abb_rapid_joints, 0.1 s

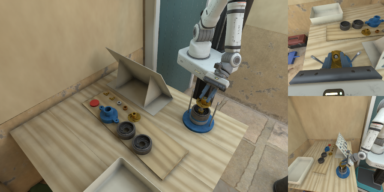R joints -61 25 130 -104 37 -34, 416 377 170, 75 14 -65, 18 -98 0, 26. Torso joints 574. Base. Camera 1022 757 778, -41 -62 -67, -84 55 0
MoveAbsJ [-61.3,24.6,129.6,-104.0,37.3,-33.6], vmax, fine, tool0;
g_MoveTo 26.4;
Set_torso [574.3];
Set_base [0.0,0.0,0.0];

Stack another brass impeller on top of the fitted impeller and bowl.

MoveAbsJ [-61.3,29.6,129.7,-110.3,38.8,-25.6], vmax, fine, tool0;
g_MoveTo 0.0;
Set_base [0.1,0.0,0.0];
